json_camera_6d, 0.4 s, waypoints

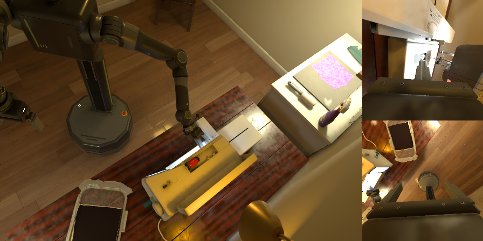R -492 10 747, -14 44 88, -98 -18 -7, 110. L 111 141 1345, 47 80 36, 54 6 -84, 0. Camera 1371, 14 -45 -88
{"right": {"position": [-0.492, 0.010, 0.747], "rotation": [-0.125, 0.878, -0.462, -0.982, -0.177, -0.070], "gripper": 0.110}, "left": {"position": [0.111, 0.141, 1.345], "rotation": [0.695, -0.593, 0.407, 0.542, 0.059, -0.838], "gripper": 0.000}}

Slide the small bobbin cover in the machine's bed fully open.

{"right": {"position": [-0.492, 0.009, 0.747], "rotation": [-0.125, 0.878, -0.462, -0.982, -0.177, -0.070], "gripper": 0.110}, "left": {"position": [0.063, 0.091, 1.318], "rotation": [0.695, -0.592, 0.408, 0.543, 0.060, -0.838], "gripper": 0.052}}
